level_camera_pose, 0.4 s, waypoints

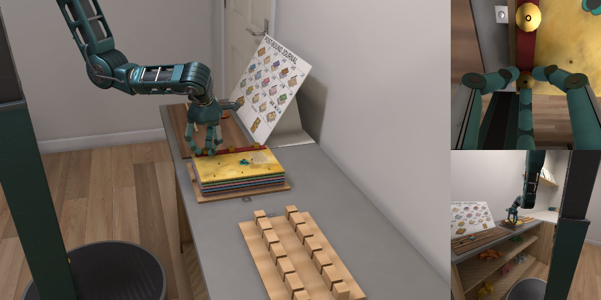R -56 554 990, 0 100 -1, -24 0 -97, 22, tips 0 -19 153, 16 9 152, -18 10 153. Base. Camera 630, 0 49 87, 100 0 0
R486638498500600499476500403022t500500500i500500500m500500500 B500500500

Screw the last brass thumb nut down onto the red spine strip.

R486638498500600500482500402003t500510494i487492492m515491491
